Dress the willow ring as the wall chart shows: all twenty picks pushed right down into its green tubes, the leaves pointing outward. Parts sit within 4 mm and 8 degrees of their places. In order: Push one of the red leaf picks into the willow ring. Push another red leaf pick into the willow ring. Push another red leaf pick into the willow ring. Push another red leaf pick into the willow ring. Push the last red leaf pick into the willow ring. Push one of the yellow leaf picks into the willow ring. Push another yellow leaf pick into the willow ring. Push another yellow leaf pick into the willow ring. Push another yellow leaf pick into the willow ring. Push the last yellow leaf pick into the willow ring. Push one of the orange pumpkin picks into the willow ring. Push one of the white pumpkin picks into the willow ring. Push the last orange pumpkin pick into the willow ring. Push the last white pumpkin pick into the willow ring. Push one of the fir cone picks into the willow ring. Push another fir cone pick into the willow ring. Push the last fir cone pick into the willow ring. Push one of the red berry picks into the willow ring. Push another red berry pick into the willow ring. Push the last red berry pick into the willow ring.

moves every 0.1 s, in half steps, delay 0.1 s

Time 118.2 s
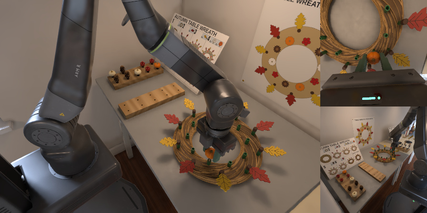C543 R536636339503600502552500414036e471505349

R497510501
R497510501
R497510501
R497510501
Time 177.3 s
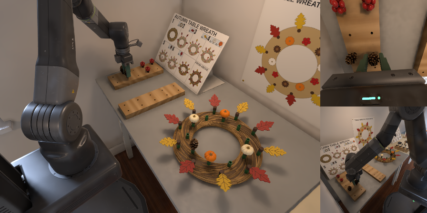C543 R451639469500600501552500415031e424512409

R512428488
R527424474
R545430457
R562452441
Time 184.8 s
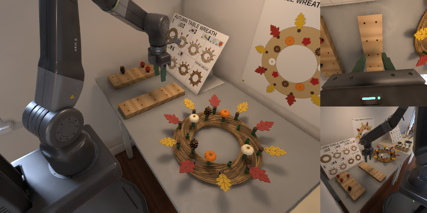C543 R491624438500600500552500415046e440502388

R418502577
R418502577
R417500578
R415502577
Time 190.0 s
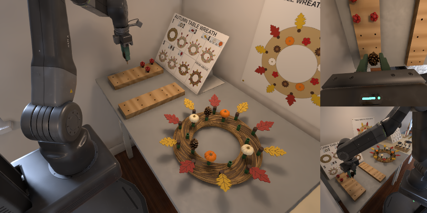C543 R459618468499600501552501415031e425506399

R574500425
R575502424
R575502427
R575502427
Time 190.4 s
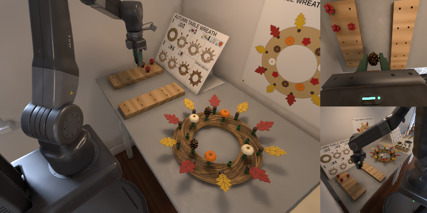C543 R474618454499600501552501415031e432502391

R575502427
R575500427
R575500427
R574502425
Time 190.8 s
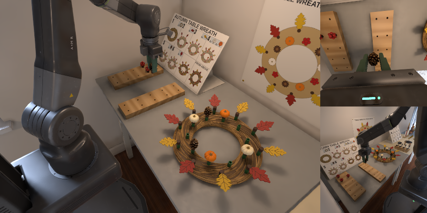C543 R491618438499600501552501415031e439500384

R574502425
R575500427
R575500427
R575502427
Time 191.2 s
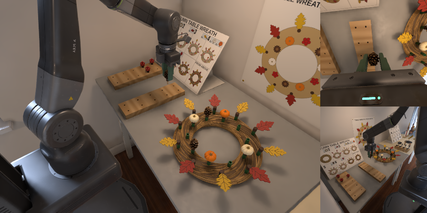C543 R508618421499600501552501415031e446500379

R575502427
R575500427
R575500427
R575500427
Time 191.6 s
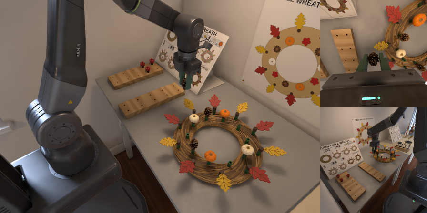C543 R525618406499600501552501415031e455502374

R575502427
R575502427
R575500427
R575500427
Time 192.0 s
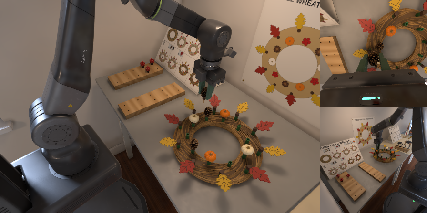C543 R543619389499600501552501415031e465505370

R575500427
R575502427
R574502425
R573506427
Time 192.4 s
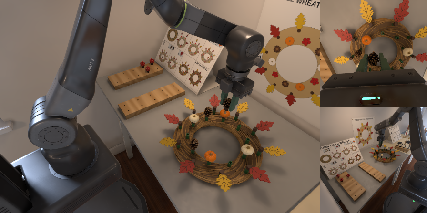C543 R560619373499600500552501415031e476510364

R571516431
R560540440
R545558453
R525554475
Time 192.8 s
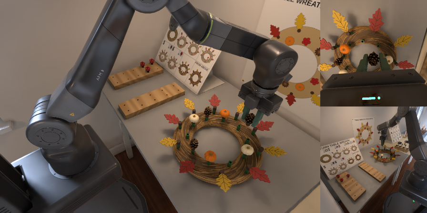C543 R574628360499600500552501415031e489519360

R508538491
R498518499
hold
hold
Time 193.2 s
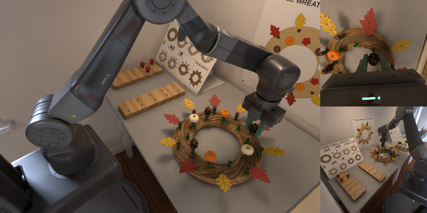C543 R575631359500600500552500415031e491522360

hold
hold
R495500501
hold
R495498501
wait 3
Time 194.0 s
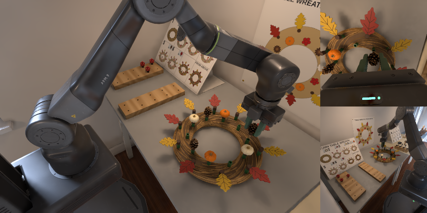C543 R575631359500600500552500415031e491521360

R497502501
R497506501
R497510501
R496512500
R496512500
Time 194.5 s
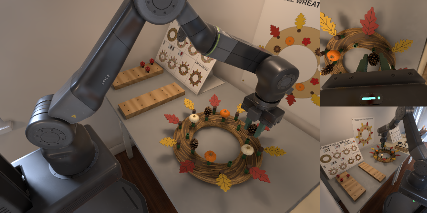C543 R575633359500600500552500415031e492522360

R497510501
R497510501
R497510501
R497510501
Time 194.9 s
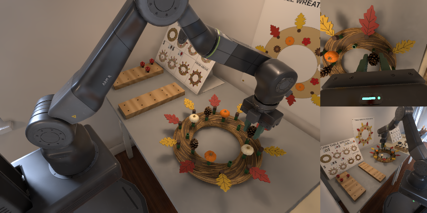C543 R575635359500600500552500415031e493523360

R497510501
R497510501
R497510501
R497510501
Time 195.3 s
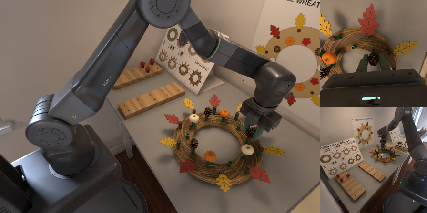C543 R575637359500600500552500415031e494524361

R497512501
R497510501500500500515
hold
hold
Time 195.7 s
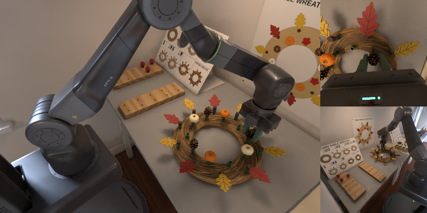C543 R575639359499600500552500415039e494525361

hold
hold
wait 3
R496486502
R496472502
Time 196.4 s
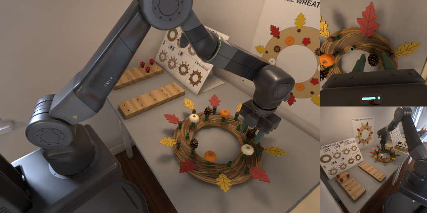C543 R575639359499600500552500415046e494524361

R496456500
R493446503
R482448526501500498500
R464460551
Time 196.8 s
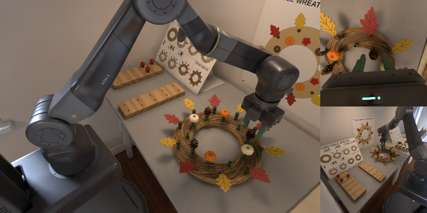C543 R573628361500600501552500415046e489519361

R450476575500500496500
R443488589
R439496596502500497500
R439500596505500496500
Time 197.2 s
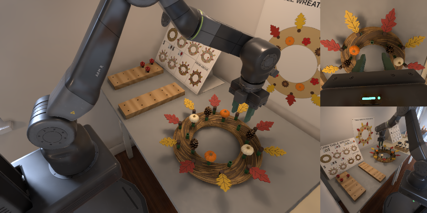C543 R564625377502600501552499415046e479513368

R439500596503502495500
R439500596503500495500
R439500596503500495500
R438500593505500496500
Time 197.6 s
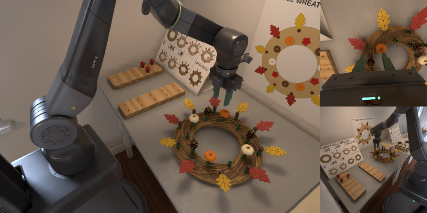C543 R551625397506600503552500415046e470509376

R438500593505500496500
R440502595502500497500
R439502596502500497500
R439500596503500495500
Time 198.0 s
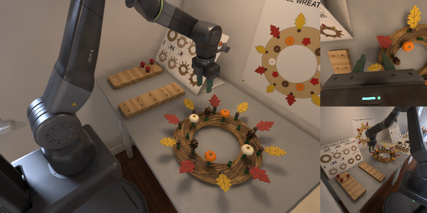C543 R537625420509599505552500414046e462508383

R437500595503500495500
R437500595503500495500
R439500596505500496500
R440500595505500496500
